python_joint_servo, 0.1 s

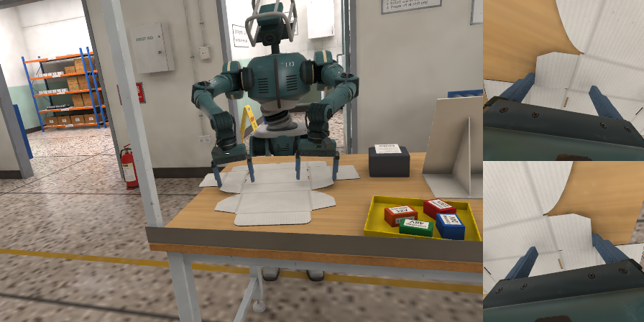R joints 86 15 -106 44 -74 72 -153, 619 -150 28, 0 11 -99, -1 -99 -11, 106. L joints 80 11 -89 40 -91 80 -152, 622 119 29, -1 -9 -100, 0 -100 9, 106. Torso joints 348. Base. Camera 1680 50 414, -95 -15 -28, -13 99 -11
right.servo_j([1.505, 0.269, -1.855, 0.774, -1.296, 1.265, -2.673])
right.gripper.move(0.106)
left.servo_j([1.399, 0.184, -1.554, 0.690, -1.583, 1.391, -2.645])
left.gripper.move(0.106)
torso.move(0.348)
base.move(0.000, 0.000, 0.000)

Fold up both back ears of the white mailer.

right.servo_j([1.511, 0.327, -1.797, 0.806, -1.190, 1.243, -2.741])
right.gripper.move(0.104)
left.servo_j([1.389, 0.250, -1.471, 0.750, -1.498, 1.364, -2.679])
left.gripper.move(0.104)
torso.move(0.350)
